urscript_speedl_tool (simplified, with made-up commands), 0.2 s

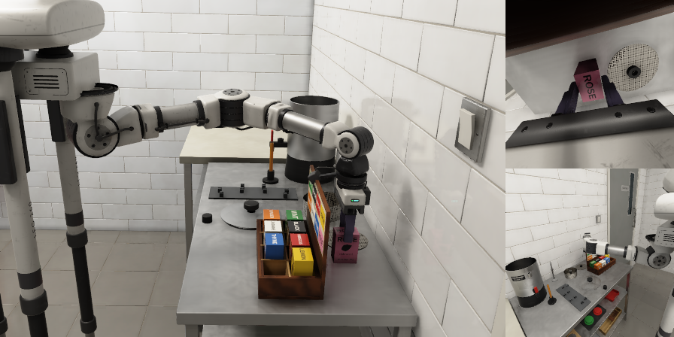R 235 532 1052, 0 100 0, -1 0 100, 43. Base. Camera 607, 1 34 94, 100 -2 0

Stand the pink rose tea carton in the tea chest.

speedl(in_tool([0.000, 0.000, 0.000, 0.00, 0.00, 0.00]), a=5)
rq_move(169)
set_base([0.000, 0.000, 0.00])
